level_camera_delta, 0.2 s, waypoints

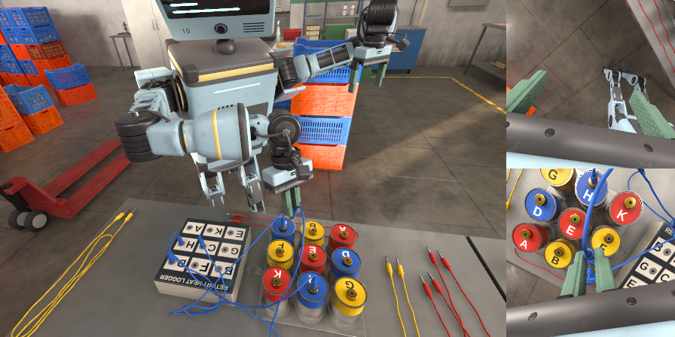R 78 441 439, 13 97 -22, -86 0 -51, 12. L 363 271 833, 0 100 -1, -89 0 -45, 110. Base. Camera 710, -3 58 81, 100 4 0

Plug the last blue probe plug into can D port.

R550511482487497493488 L500500500 B500500500
